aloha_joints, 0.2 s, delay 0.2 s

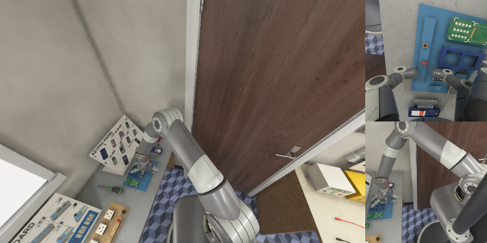R joints -30 64 20 98 -50 27 -6, 430 403 37, 1 5 -100, 19 98 5, 27, tips 0 -30 157, 30 125 157, 0 20 160, -30 125 156. Torso joints 909. Base. Camera 21 153 1000, 70 -3 -71, -5 -100 0
[-0.530, 1.110, 0.349, 1.711, -0.877, 0.472, -0.106, 0.18, 0.000, -0.030, 0.157, 0.030, 0.125, 0.157, 0.000, 0.020, 0.160, -0.030, 0.125, 0.156, 0.909, 0.000, 0.000, 0.000]

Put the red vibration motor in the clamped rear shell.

[-0.541, 1.121, 0.350, 1.720, -0.910, 0.466, -0.053, 0.13, 0.000, -0.025, 0.158, 0.030, 0.125, 0.157, 0.000, 0.020, 0.161, -0.030, 0.125, 0.156, 0.909, 0.000, 0.000, 0.000]
